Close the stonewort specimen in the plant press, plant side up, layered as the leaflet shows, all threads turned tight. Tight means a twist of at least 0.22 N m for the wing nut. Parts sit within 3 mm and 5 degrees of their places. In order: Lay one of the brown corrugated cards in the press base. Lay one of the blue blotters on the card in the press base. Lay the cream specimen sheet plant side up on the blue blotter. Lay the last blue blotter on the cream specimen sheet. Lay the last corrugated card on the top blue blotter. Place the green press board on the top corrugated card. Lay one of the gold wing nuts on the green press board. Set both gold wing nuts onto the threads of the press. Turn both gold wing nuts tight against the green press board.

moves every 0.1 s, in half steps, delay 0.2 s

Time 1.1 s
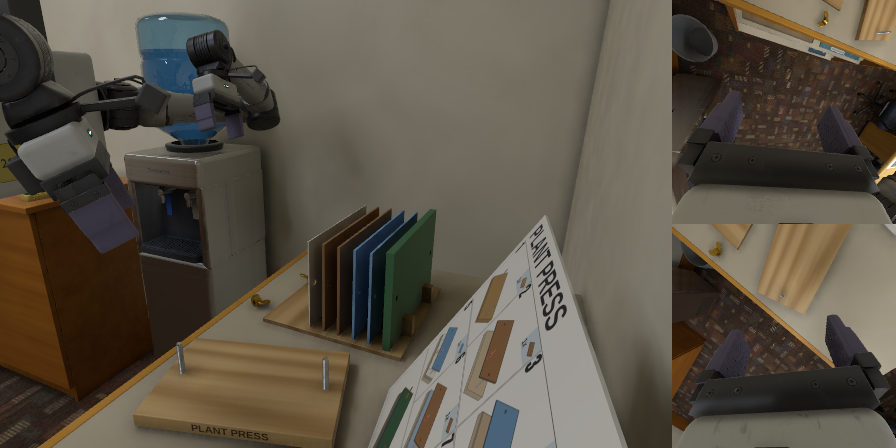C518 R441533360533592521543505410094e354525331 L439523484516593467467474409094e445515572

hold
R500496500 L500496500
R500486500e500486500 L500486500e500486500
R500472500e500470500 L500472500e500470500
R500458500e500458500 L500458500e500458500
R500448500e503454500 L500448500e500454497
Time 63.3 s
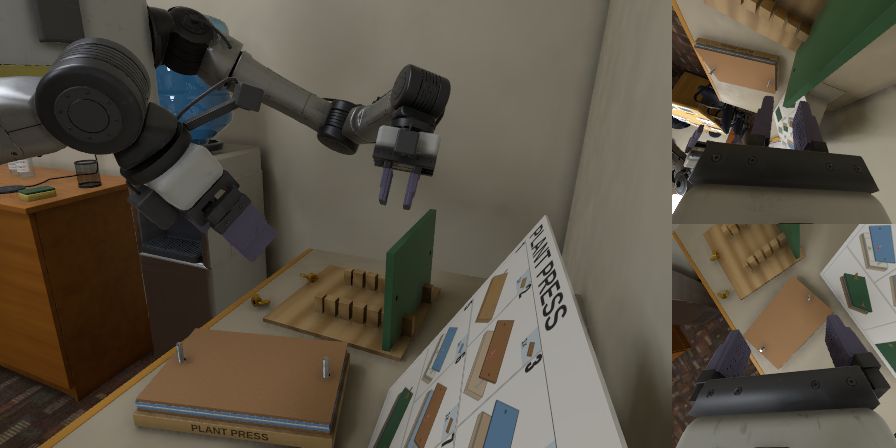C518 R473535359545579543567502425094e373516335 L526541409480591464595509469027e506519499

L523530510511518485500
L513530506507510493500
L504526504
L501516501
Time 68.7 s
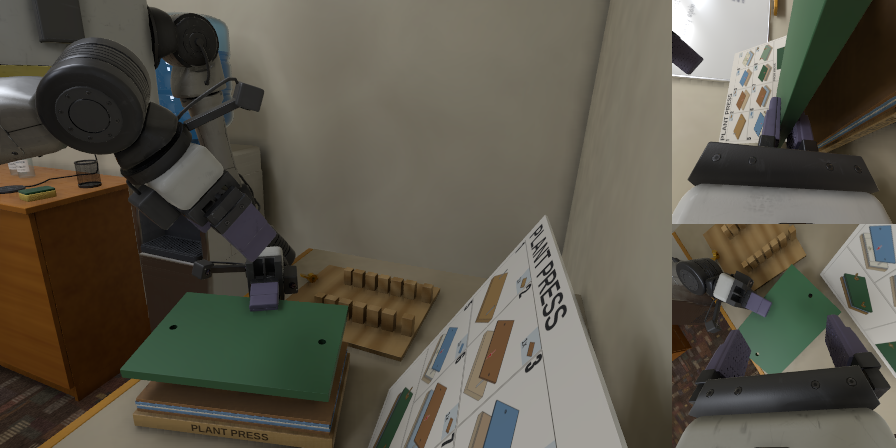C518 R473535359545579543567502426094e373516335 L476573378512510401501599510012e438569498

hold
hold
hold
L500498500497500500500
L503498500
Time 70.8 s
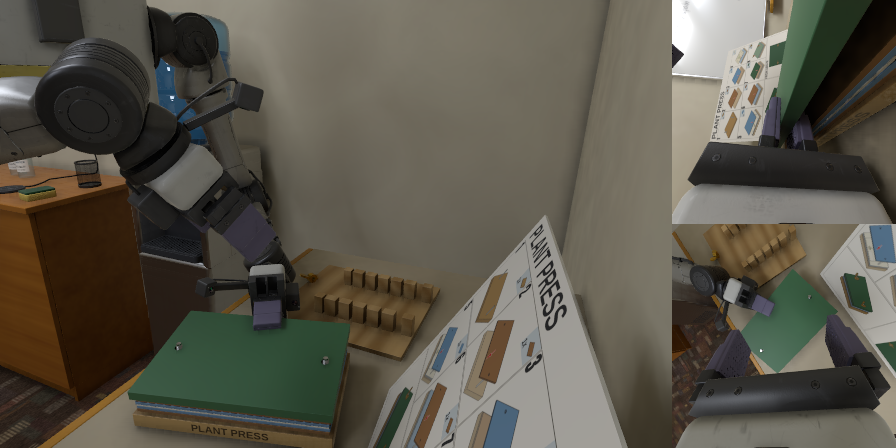C518 R473535359545578543567502425094e373516335 L477580379513510401502599510012e445567501

hold
hold
hold
L499500507
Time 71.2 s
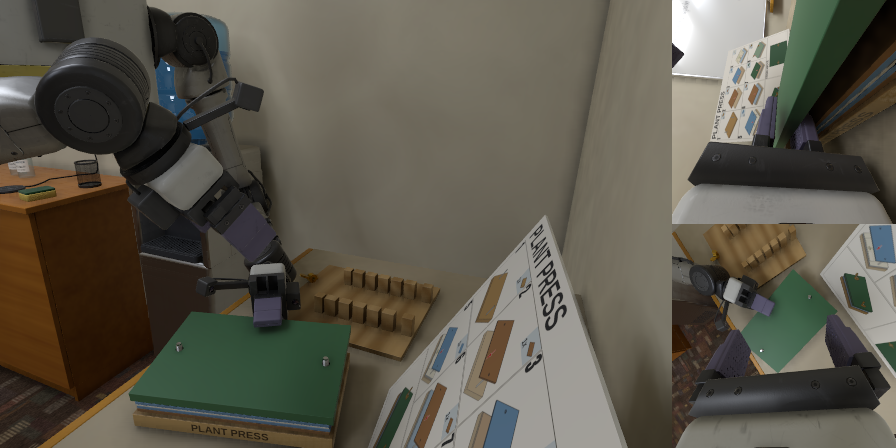C518 R473535359545578543567502426094e373516335 L477579379513510401502599510020e445567501

L501498520
L503494538501502499500
L507486555501506496500
L504478564507514493536
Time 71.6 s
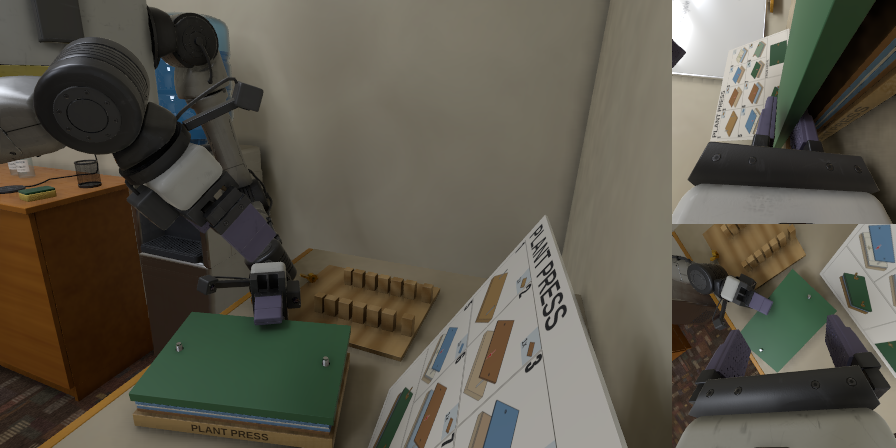C518 R473535359545579543567502425094e373516335 L478579382513510401502599510020e445566505

L499466567512526487500
L493462567523536481500
L493466570534546474500
L496476575547550470500e600422556
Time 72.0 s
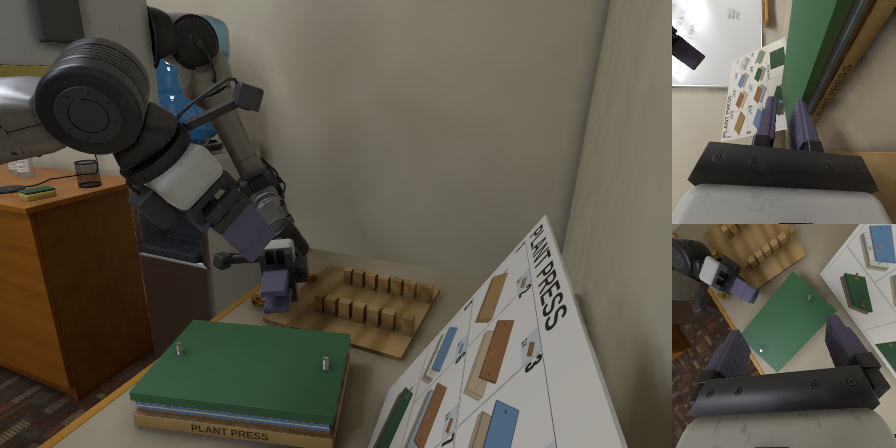C518 R473535359545578543567502426094e373516335 L477573396497518402513598518023e456558519

L505486580554548468500
L514496586559542468500
L518504590564536466500
L521508592566532463500
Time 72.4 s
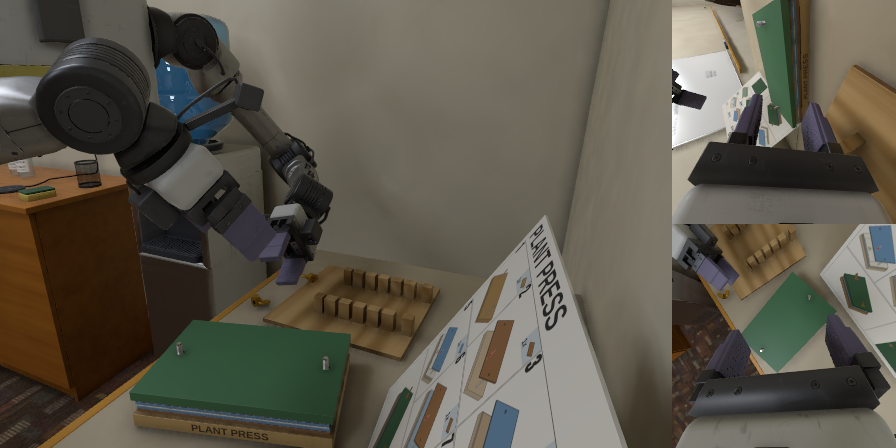C518 R473535359545578543567502425094e373516335 L478569412475555420543580541056e477541530

L523510594568530462500
L523512594566528463500
L524514592566526463500
L522520585561524466500
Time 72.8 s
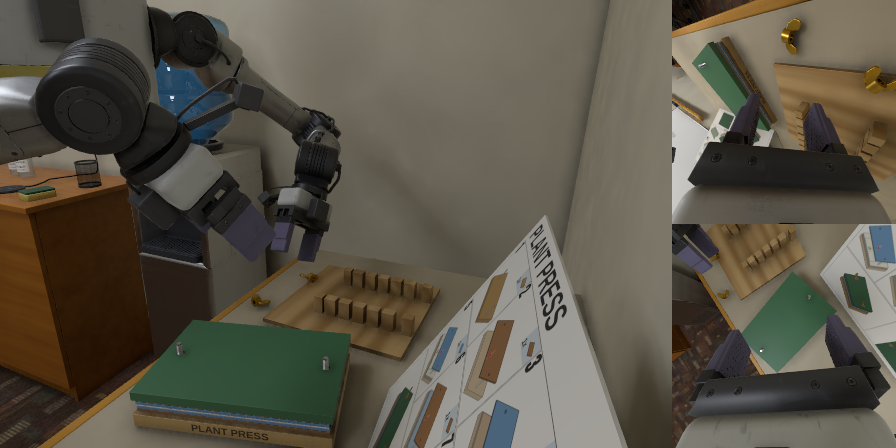C518 R473535359545578543567502425094e372516335 L482571431481590460571541558056e490526532

L520526570550520472500
L514534550537514480500
L508536529522508488500
L503530511510504495500
